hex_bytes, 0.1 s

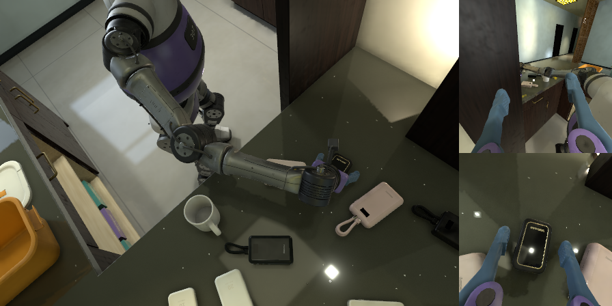R 154 793 332, 38 76 52, 81 0 -59, 88. L -68 411 948, -1 7 -100, -96 -29 -1, 100. Camera 824, -16 88 45, 98 18 0

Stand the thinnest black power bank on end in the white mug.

8018018328008008001D8800800800800800800000
